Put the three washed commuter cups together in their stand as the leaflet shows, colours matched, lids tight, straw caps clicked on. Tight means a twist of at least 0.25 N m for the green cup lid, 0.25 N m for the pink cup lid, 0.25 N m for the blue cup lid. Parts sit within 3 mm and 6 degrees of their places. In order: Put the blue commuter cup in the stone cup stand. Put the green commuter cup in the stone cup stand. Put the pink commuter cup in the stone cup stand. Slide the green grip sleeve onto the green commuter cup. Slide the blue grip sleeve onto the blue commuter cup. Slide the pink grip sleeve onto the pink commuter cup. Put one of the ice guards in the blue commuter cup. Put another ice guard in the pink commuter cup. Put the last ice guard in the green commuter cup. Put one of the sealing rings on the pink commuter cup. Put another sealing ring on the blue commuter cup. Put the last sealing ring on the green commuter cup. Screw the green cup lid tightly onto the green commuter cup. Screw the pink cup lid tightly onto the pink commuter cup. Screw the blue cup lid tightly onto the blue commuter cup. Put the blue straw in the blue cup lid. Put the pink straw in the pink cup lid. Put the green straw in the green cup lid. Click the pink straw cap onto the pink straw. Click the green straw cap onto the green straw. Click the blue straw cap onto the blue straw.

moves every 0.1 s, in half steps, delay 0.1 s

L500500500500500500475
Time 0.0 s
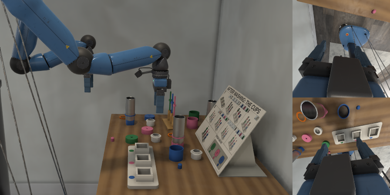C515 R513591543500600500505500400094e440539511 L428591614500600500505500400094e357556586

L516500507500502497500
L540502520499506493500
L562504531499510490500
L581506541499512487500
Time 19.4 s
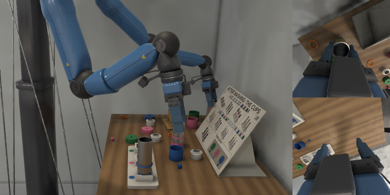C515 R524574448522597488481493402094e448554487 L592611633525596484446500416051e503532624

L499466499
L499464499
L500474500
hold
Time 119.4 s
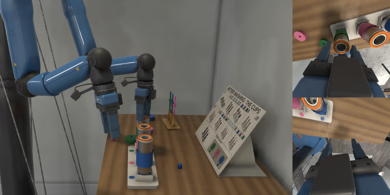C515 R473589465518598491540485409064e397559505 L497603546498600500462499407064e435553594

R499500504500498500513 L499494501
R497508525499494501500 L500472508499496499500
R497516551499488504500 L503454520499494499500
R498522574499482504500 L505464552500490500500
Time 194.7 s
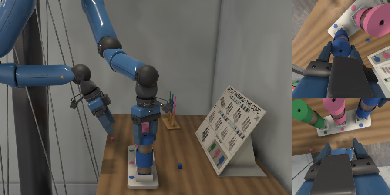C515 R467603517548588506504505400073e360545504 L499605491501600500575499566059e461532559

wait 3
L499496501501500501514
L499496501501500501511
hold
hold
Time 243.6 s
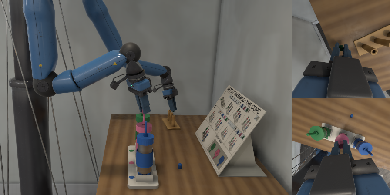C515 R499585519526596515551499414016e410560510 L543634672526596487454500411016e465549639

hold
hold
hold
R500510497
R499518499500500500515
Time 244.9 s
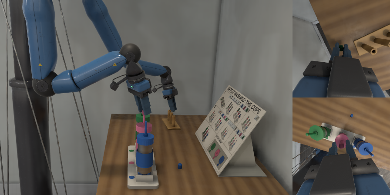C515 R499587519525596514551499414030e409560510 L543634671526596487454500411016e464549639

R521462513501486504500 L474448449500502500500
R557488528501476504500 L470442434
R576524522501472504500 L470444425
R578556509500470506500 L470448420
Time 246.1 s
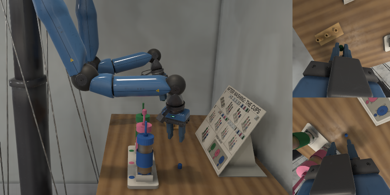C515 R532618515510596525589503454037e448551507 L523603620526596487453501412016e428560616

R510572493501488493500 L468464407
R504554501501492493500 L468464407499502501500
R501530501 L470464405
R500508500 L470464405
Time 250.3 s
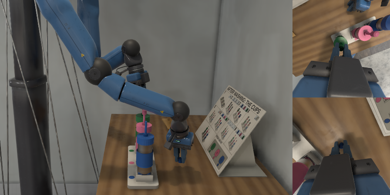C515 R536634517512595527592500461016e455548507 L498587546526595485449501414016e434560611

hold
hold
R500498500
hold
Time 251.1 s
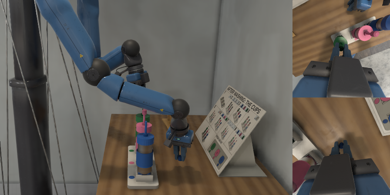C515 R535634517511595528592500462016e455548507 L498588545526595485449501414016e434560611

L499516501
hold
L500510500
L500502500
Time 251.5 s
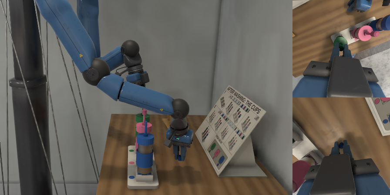C515 R535633517512595528592500462016e455548507 L498588545527595485449501414016e433560611

L500494500
L500484500
L499482501
L499490501
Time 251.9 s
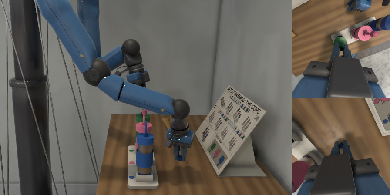C515 R536634517511595528592500462016e455548507 L498586545526595485449501414016e434560610

hold
R500500500
hold
L500504500
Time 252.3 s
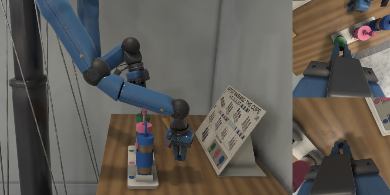C515 R535634517511595528592500462016e455548507 L498585545526595485449501414016e434559610

L500514500
L499516501500500500515
L499508501500500500514
hold
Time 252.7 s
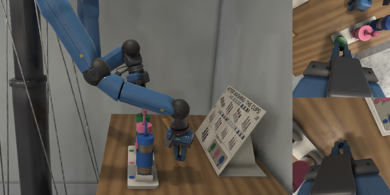C515 R535634517511595528592500462016e455548507 L498588546526596485449501414016e433560611

hold
hold
hold
R499488493499502501500 L496486501
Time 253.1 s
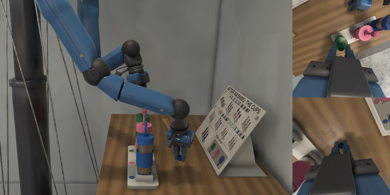C515 R536634517511595528592500462016e455548507 L498588546526596485449501414030e433560611

R497466480499506501500 L489462506
R490444468500512503500 L487454524
R481428459499516504500 L492460554503500500500
R473420456499520504500 L500478579504498501500
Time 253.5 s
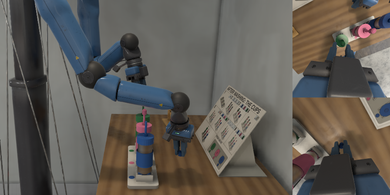C515 R534624511512596526590501455016e451550506 L496580550526596485449501414030e433560611

R463418458500524503500 L509500593506498503500
R456418462499528501500 L513514600507500501540
R450418468499530501500 L515520599506500500540
R446418472499532501500 L516524597506498500540
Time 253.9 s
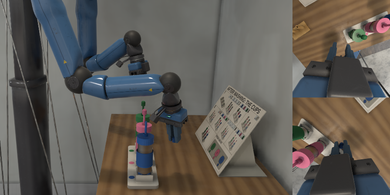C515 R524604502517596522577501437016e437556505 L499581573525596489449503414030e425560619

R442420473499534501500 L516524597507498499540
R442424476500534500500 L516522595507500499540
R442428479501534499500 L516522589506500500500
R442436476501536499500 L515520576506498500500
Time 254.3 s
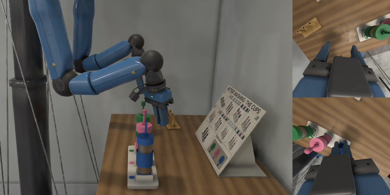C515 R512586496523596516558500419016e426558506 L502586594525597493450507414070e417559620

R443444475500536500500 L512516559506498500500
R452466478501532499500 L507510538
R466500483501528499500 L503504517
R480516489501520499500
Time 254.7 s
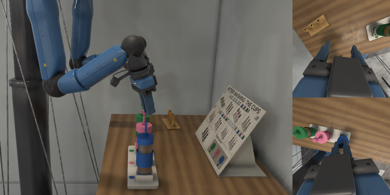C515 R501579492527596511537500407016e417559508 L504588603525597495450508414079e416559619

R493510496500510500500
hold
hold
hold
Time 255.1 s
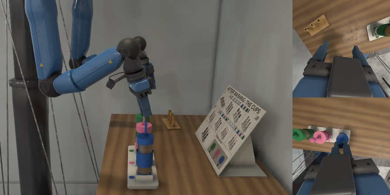C515 R500581491528596510532500405016e416560508 L504588602525597495450509414079e416559619

hold
hold
R499508499
R499518499
R500520500499500499500
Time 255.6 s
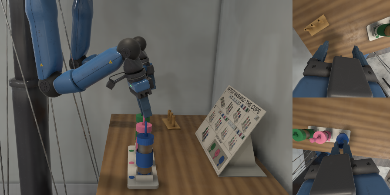C515 R500581491528596510532500405016e415560508 L504588602525597495450509414079e416559619

R500518500
R500516500
R500512500
R500508500
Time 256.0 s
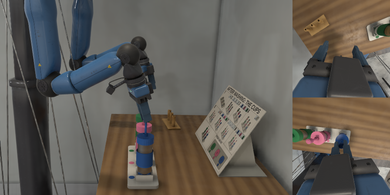C515 R500586491528595509532500405016e413560509 L504588603525597495450509414079e416559619

hold
hold
hold
R500504500
R500510500
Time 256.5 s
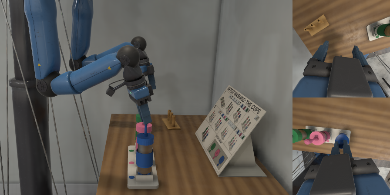C515 R500587491528595509532499405016e413560509 L504588602525597495450509414079e416559619

R500510500
R499512499
R499514499
R500510500
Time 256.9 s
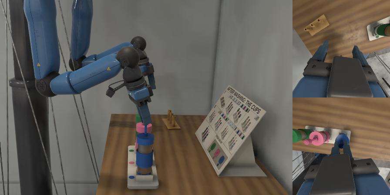C515 R500588491529595509532499405016e412560509 L504588603525597495450509414079e415559619

R500504500
R500496500
R500486500
R500480500
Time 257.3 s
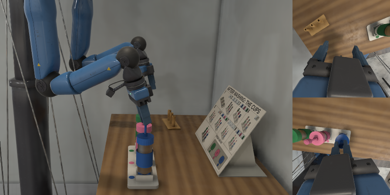C515 R500587491528595509532499405016e413560509 L504589602525597496450509414079e416559619

R499486501
hold
R500498500
hold
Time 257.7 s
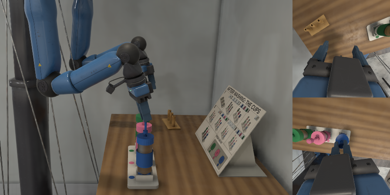C515 R500585491528595509532499405016e414560509 L504588603525597495450509414079e416559619

hold
hold
R500510500
R500518500500500500515
R499512499500500500514
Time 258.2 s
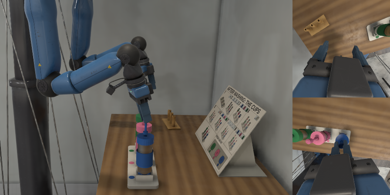C515 R500587491528595509532500405016e413560509 L504588602525597495450509414079e416559619

R499504499
hold
hold
hold
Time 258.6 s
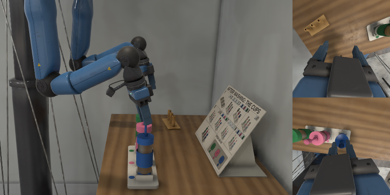C515 R500587491528595509532500405030e413560509 L504588602525597496450509414079e416559619

R499496501
R493476499
R484460493
R467470476500504506500
R450490459497508511500
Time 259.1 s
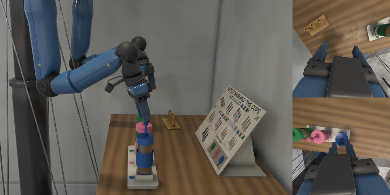C515 R498582490528596509532500405030e413560509 L504588603525597495450509414079e416559619

R442516448497510514500
R436536442497512514540
R437546441497512517540
R437548441497510517540
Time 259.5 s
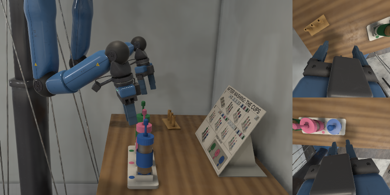C515 R484586478518598506524501403030e409560510 L504588602525597495450509414079e416559619

R439548440496510516540
R440548441496510516540
R443546447496510516540
R449542452496508513540
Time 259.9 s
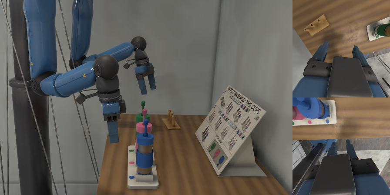C515 R471597465507600503517502401047e407560512 L504588602525597495450509414079e416559619

R460534461494506509500
R470524470496504507500
R484512485
hold
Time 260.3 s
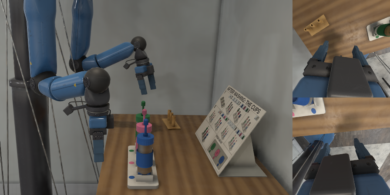C515 R463604458501600501512501401080e407560513 L504588602525597495450509414079e416559619

R500500500499502501500
hold
hold
hold
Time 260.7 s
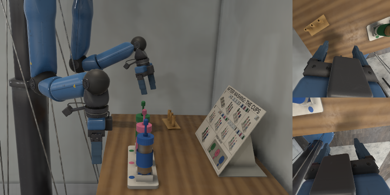C515 R463604457500600500512500401080e407560513 L504588602525597495450509414079e416559619

hold
hold
hold
hold
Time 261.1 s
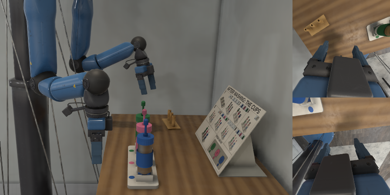C515 R463604457500600500512500401080e407560513 L504588602525597496450509414079e416559619

hold
hold
hold
hold
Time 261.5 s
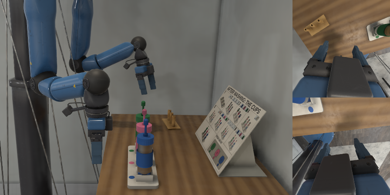C515 R463604457500600500512500401080e407560513 L504588602525597495450509414079e416559619

done
